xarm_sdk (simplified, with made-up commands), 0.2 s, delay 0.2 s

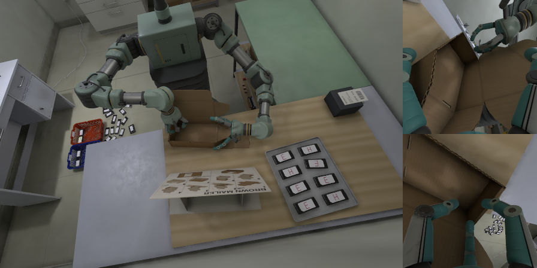R 451 -63 960, 0 0 -100, -25 -97 0, 50, tips 0 -33 146, 28 17 147, -29 17 146. L 498 115 936, -31 -95 -9, -2 -8 100, 142, tips 0 101 133, 87 -51 134, -88 -52 134. Base. Camera 926 90 1785, -44 -4 -90, 17 98 -13
right.set_servo_cartesian([451.0, -63.3, 960.4, -180.0, -0.2, -14.7])
right.set_gripper_position(299)
right.move_thumb(0.0, -32.8, 146.5)
right.move_index(28.5, 16.6, 146.8)
right.move_middle(-28.7, 16.8, 146.3)
left.set_servo_cartesian([498.0, 115.3, 936.3, 94.9, 0.1, -18.3])
left.set_gripper_position(850)
left.move_thumb(0.0, 101.3, 133.1)
left.move_index(87.2, -50.7, 134.2)
left.move_middle(-88.3, -51.6, 133.9)
base.move(0.0, 0.0, 0.0)

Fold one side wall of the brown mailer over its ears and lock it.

right.set_servo_cartesian([451.7, -65.2, 957.6, -180.0, -0.2, -14.4])
right.set_gripper_position(298)
right.move_index(28.7, 16.0, 147.0)
right.move_middle(-29.2, 16.8, 146.4)
left.set_servo_cartesian([498.1, 114.8, 926.3, 95.0, 0.2, -18.3])
left.move_index(88.2, -50.7, 134.2)
left.move_middle(-88.3, -50.6, 133.9)
base.move(0.1, 0.1, 0.0)
